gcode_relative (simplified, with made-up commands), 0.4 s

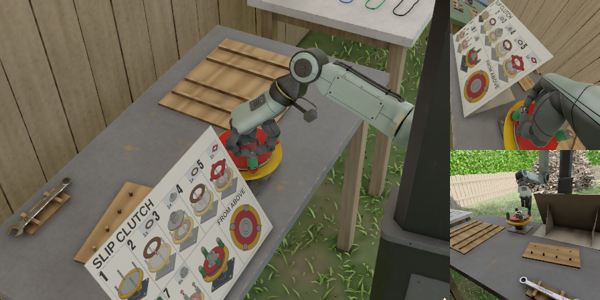R 98 467 141, -3 5 -100, -45 89 5, 4, tips 21 37 130, 24 69 130, 8 52 78, -13 50 70. Base. Camera -866 82 1149, 66 31 -69, 37 -93 -6

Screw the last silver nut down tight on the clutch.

G91 G1 X0.6 Y-0.6 Z0.1 A0.2 B0.2 C-15.9 S0.0
M100 (middle) 0.0 2.2 -1.0
M100 (ring) 0.0 2.1 -0.9
